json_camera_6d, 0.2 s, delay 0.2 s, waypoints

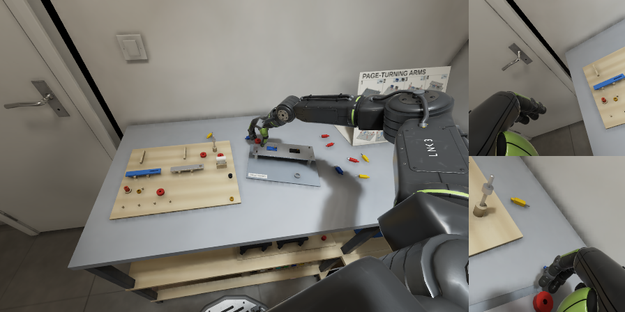R 98 -65 779, -1 70 71, -57 -59 57, 39, tips 15 20 125, 24 74 125, 6 74 125, -10 40 66, -21 39 60. L -390 35 237, 0 70 72, 39 66 -64, 96, tips 15 12 123, 21 -106 124, 4 -106 125, -13 -107 122, -28 -104 102. Base. Head -23 46. Camera 570, 0 -70 -72
{"right": {"position": [0.098, -0.065, 0.779], "rotation": [-0.818, 0.408, -0.405, -0.575, -0.587, 0.570], "gripper": 0.039, "thumb": [0.015, 0.020, 0.125], "index": [0.024, 0.074, 0.125], "middle": [0.006, 0.074, 0.125], "ring": [-0.010, 0.040, 0.066], "little": [-0.021, 0.039, 0.060]}, "left": {"position": [-0.390, 0.035, 0.237], "rotation": [0.920, -0.281, 0.273, 0.392, 0.659, -0.642], "gripper": 0.096, "thumb": [0.015, 0.012, 0.123], "index": [0.021, -0.106, 0.124], "middle": [0.004, -0.106, 0.125], "ring": [-0.013, -0.107, 0.122], "little": [-0.028, -0.104, 0.102]}, "base": [0.000, 0.000, 0.000], "head": [-0.400, 0.798]}

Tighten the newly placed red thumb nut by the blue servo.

{"right": {"position": [0.097, -0.065, 0.778], "rotation": [-0.814, 0.411, -0.410, -0.581, -0.584, 0.567], "gripper": 0.022, "thumb": [0.015, 0.029, 0.125], "index": [0.024, 0.065, 0.125], "middle": [0.006, 0.065, 0.125], "ring": [-0.010, 0.040, 0.066], "little": [-0.021, 0.039, 0.060]}, "left": {"position": [-0.390, 0.035, 0.237], "rotation": [0.920, -0.281, 0.273, 0.392, 0.659, -0.642], "gripper": 0.096, "thumb": [0.015, 0.012, 0.123], "index": [0.021, -0.106, 0.124], "middle": [0.004, -0.106, 0.125], "ring": [-0.013, -0.107, 0.122], "little": [-0.028, -0.104, 0.102]}, "base": [0.000, 0.000, -0.001], "head": [-0.400, 0.798]}
